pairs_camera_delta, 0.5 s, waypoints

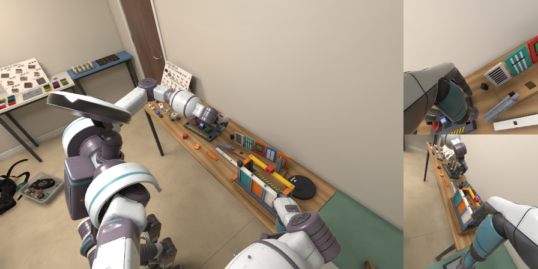R 260 303 694, 11 72 68, 13 -69 71, 119, tips 21 -14 152, 30 130 154, 6 130 154. L 127 -21 1350, 0 64 77, -61 61 -50, 18, tips 21 -31 153, 23 -84 155, 9 -55 93. Camera 1065, -11 -72 -68

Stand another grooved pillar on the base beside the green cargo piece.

R: position x=+0 y=+0 z=+0 rotation rx=+0.2 ry=+0.0 rz=+0.0 thumb thumb_x=+0 thumb_y=+0 thumb_z=+0 index index_x=+0 index_y=+0 index_z=+0 middle middle_x=+0 middle_y=+0 middle_z=+0 | L: position x=+59 y=+76 z=-2 rotation rx=+3.7 ry=-5.2 rz=+1.5 thumb thumb_x=+0 thumb_y=+0 thumb_z=+0 index index_x=+0 index_y=+0 index_z=+0 middle middle_x=+0 middle_y=+0 middle_z=+0
